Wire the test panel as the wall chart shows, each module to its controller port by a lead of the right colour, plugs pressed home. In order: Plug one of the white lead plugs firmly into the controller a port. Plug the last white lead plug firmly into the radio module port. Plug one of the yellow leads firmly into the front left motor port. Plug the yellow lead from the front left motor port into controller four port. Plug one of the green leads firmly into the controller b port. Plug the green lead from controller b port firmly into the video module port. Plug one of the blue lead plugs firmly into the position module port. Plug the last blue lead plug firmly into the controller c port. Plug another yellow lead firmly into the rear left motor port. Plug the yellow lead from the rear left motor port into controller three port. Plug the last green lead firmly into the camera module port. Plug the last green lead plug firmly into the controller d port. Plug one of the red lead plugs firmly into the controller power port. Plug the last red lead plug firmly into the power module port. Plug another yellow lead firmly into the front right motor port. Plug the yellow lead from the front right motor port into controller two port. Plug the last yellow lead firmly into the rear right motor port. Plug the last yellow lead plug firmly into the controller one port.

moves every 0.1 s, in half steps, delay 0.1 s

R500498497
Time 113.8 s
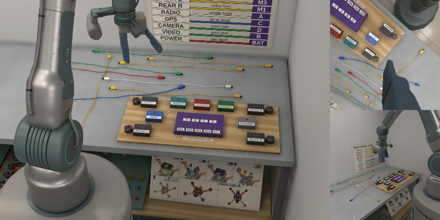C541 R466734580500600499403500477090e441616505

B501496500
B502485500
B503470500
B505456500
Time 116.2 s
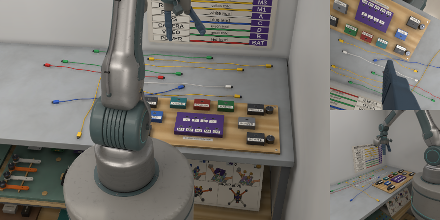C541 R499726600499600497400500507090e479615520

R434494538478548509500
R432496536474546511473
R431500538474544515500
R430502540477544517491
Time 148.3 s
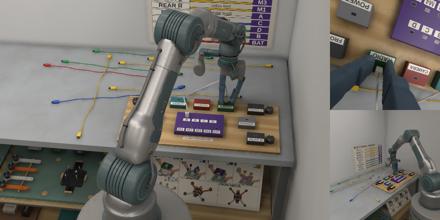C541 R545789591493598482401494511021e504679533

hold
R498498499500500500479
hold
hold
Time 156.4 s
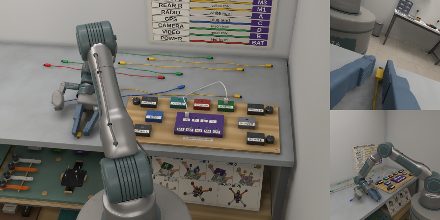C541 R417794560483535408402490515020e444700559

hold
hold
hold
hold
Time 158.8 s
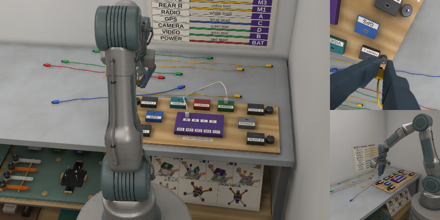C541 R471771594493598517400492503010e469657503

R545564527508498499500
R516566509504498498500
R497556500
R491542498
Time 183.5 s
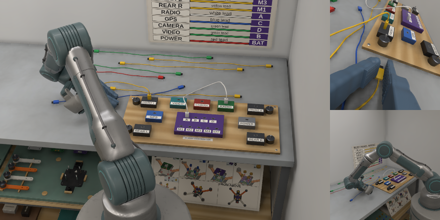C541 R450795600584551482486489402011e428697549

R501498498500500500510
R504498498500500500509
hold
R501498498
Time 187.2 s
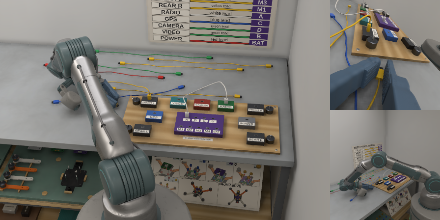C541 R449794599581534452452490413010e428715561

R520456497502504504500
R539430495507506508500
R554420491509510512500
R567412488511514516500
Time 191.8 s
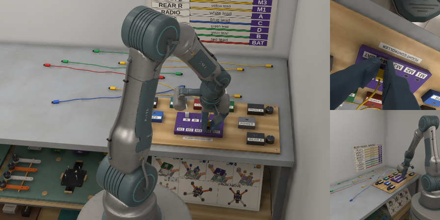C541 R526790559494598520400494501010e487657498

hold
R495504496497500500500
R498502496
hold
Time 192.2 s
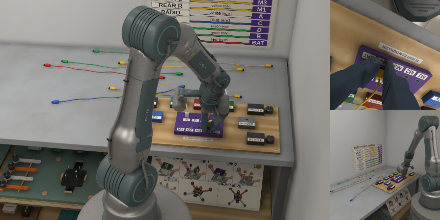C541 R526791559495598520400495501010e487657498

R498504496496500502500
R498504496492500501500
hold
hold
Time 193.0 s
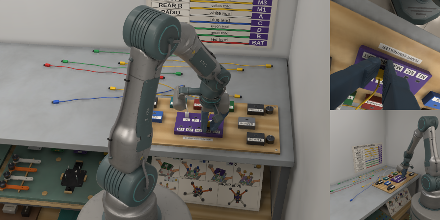C541 R527791559494599516400494500010e488658499

R496506499500516500500
R497506498500508500500
R497506498499494502500
R497502498
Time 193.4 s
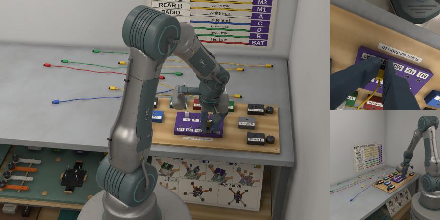C541 R526791559495599516400495505010e487658499

R498498499500498500511
hold
hold
hold
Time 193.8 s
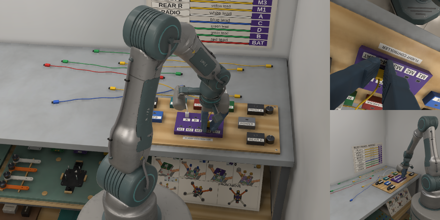C541 R526791559495599515400494502016e488658499

hold
R497496498
R494496498
R494494498487502500500
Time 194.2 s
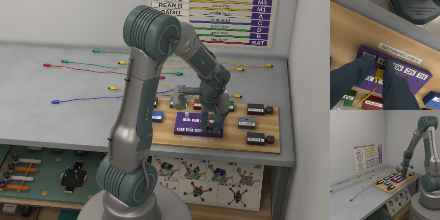C541 R526791559494599515400494502021e487658499

R496494499473504502500
R499494502468506503500
R500494500469508501500
R498492499469508501500
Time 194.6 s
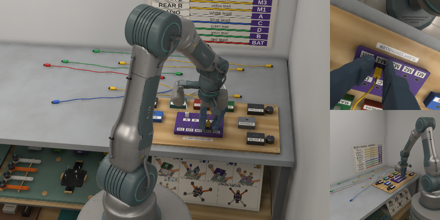C541 R526790559493600500400493505021e489660504

R498492499469506501500
R501494498480504500500
hold
R501498496
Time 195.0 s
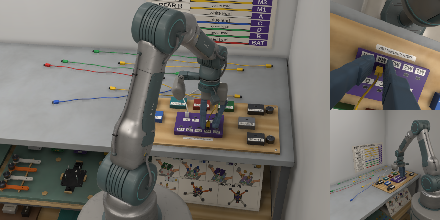C541 R526789559493598480401495512021e491663512

R500498497502500501479
R500498500
hold
R498498499
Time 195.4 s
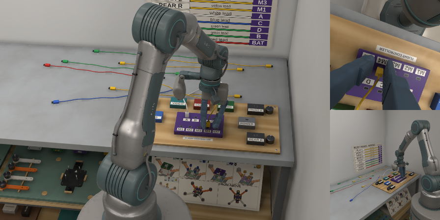C541 R526789559492598480401494512021e492663512

hold
hold
hold
hold
R498500496517500498500
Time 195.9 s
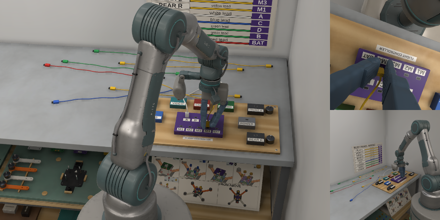C541 R526789559492598480401494512011e492663512

R499502494534500495500
R499502492538500496500
R498502493530500497500
R498504493514500498500
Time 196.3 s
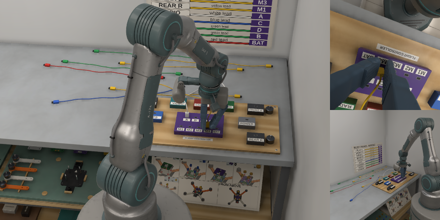C541 R526790559494600499401495510011e489659504

R498506496500500500500
R496512495493500502500
R496518495493500502500
R495522494
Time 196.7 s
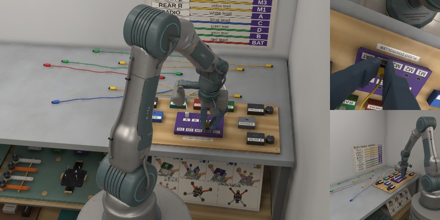C541 R526790559495600505401495510011e488659502

R495524494496500502500
R493520492
R493520492
hold
hold
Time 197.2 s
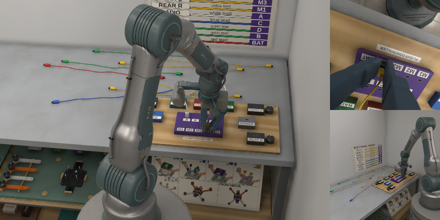C541 R526791559495600504401495510011e488659503

R496508495
R498500496500500500510
R498498499501500498509
R498498499500500500500
hold
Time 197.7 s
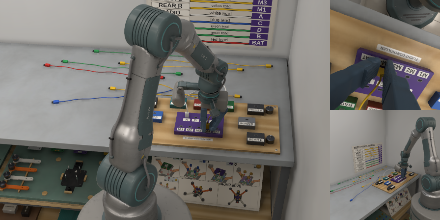C541 R526791559496600505401495510012e488659503

R500496497
R498494496
R497490498
R497472498
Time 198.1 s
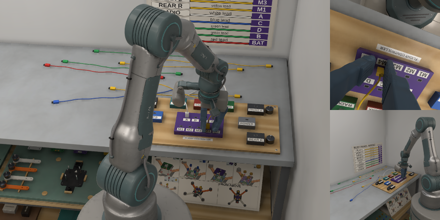C541 R526791559495600504401495510020e488659503

R497452500500498500500
R494430508500488500500
R490420523500478500503
R484430548496466499500
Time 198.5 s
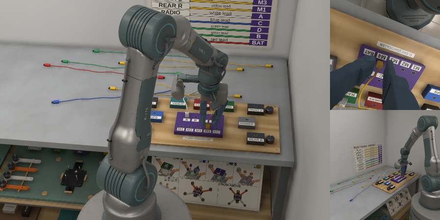C541 R526782559495600504400495506020e484657498

R478448572490456500504
R476468585481454498500
R476480585474458495500
R476488582470460493500
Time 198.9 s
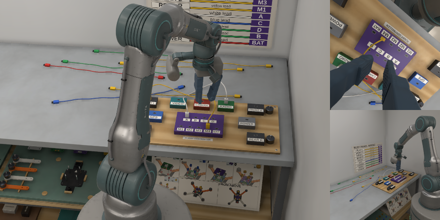C541 R522770573496600495403495478024e484659505

R476494582470460490504
R478500582470460487500
R480502580469462484500
R480506580470462480500
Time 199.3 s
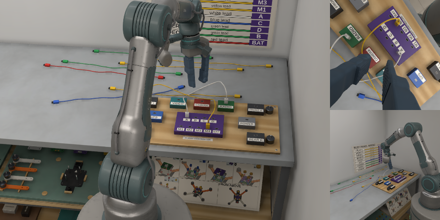C541 R517768591508596473413494451028e484668526

R481508578471462478500
R482512580471462475500
R484514578472462474500
R485516576475462471500
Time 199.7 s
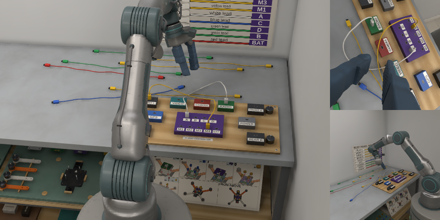C541 R514770609532585458429492430028e478684548

R486518575477462470500
R486522572479464469500
R487528570480464467500
R489534567481462466500
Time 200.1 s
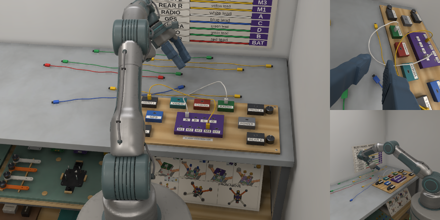C541 R510774626560567457448491415028e469703563

R491538561484462465500
R494544548488464466500
R496548535490468470500
R498544519494480481500
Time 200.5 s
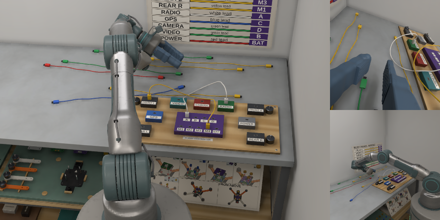C541 R508783639584545469470490405028e460720571

R499536504497490490500
R501520498
hold
hold
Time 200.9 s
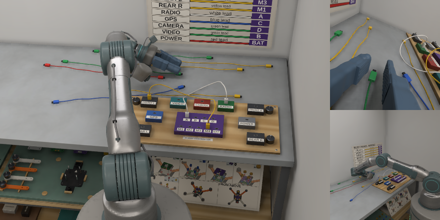C541 R508791642590535476478489403028e457725572

hold
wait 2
R501496496
hold
hold
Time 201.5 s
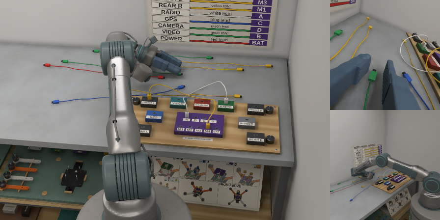C541 R508791642590535476478489403028e457725572

hold
R502500501500500500497
R504502505502500501493
R502504507
R502504507
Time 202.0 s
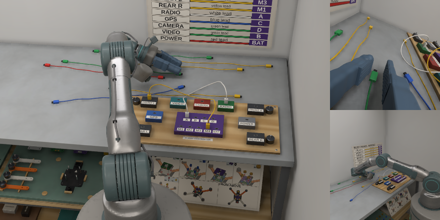C541 R509791643590536476478489403021e458726573

R502510504501502498500
R501514498
R500512497
R500506497
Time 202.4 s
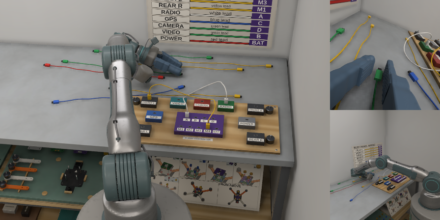C541 R509794644590536475477490403021e458730574

R500504497
hold
R500504497
R500504497499498502480
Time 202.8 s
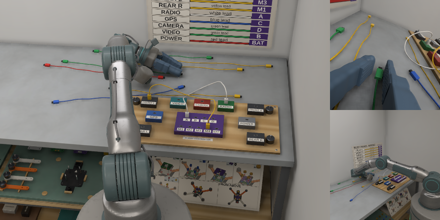C541 R509794644590535476477491403020e458731574

hold
R500504497497500500500
R498504496
hold
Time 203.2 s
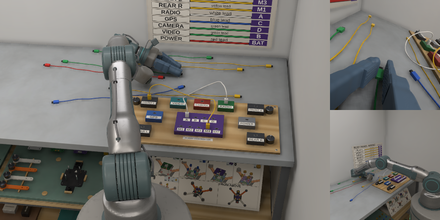C541 R509795644590535476478490403011e458731574

hold
hold
hold
R500480490502502504500
R503456482504506508500
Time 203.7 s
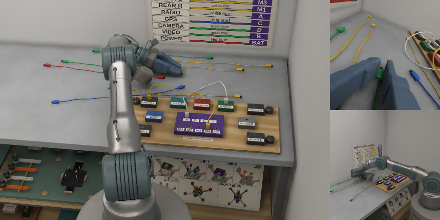C541 R509795644591535476478490403010e458731574

R520432470507516518500
R540430460508524526500
R559434455512528534500
R568440454515530536500
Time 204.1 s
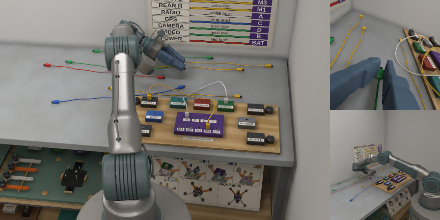C541 R514783639583546469469491405010e463718570

R573446453518532536500
R571454453519532537500
R566460452522534537500
R559462449525534534500
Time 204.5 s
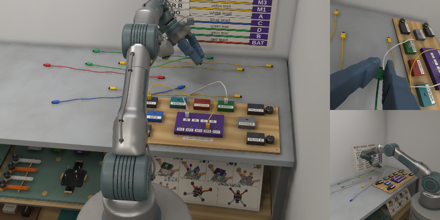C541 R529773629558571460450491414010e478705563

R551466446526534532500
R543470443529534532500
R533474440530534530500
R524478435531536529500
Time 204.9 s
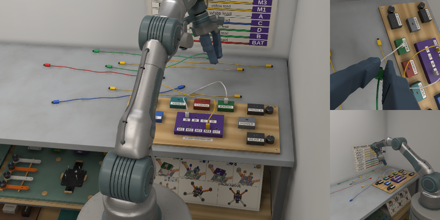C541 R540766618528589464432492427010e492693552

R511482433533536525500
R500486430535536524500
R486490426536536522500
R475496423536536519500
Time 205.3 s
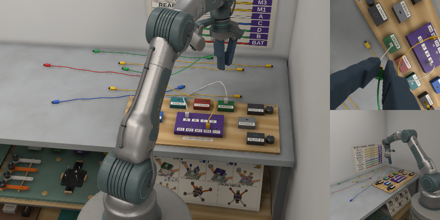C541 R544763604502599484416493446010e498677533

R463502419534536515500
R452510418530538513500
R439520419526538509500
R432532421519536504500
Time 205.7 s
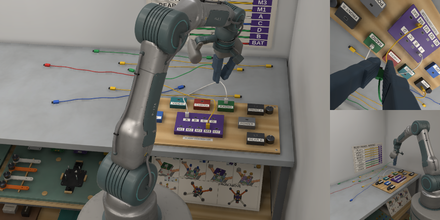C541 R536764588490599511405493469010e492662510

R430548430510534503500
R434562445503530502500
R455570471499522502500
R474570491500514500500
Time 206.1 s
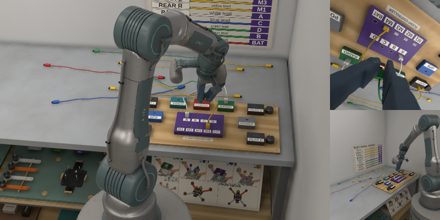C541 R522774573492597523400493494010e482656496

R486558499500506500500
R490540497500502500500
R494518495
R497504498
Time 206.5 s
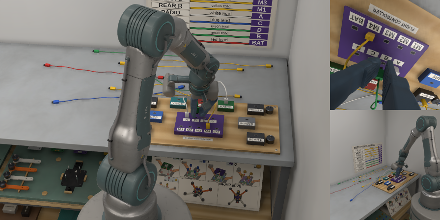C541 R518787572494597523400493501010e484658501

hold
hold
R500498497
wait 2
R496502499
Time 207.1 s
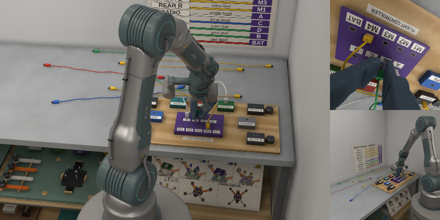C541 R518788572493597523400493501010e485658502

R493506500
R493508500
R497508498
R497508498
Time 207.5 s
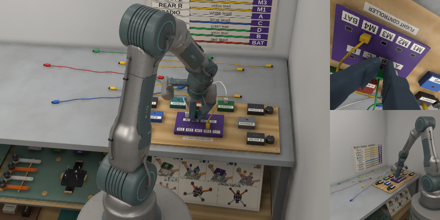C541 R517790572494597523400493501010e485658503

R497506498499500502500
hold
R497502498
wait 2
R498504499494500501500
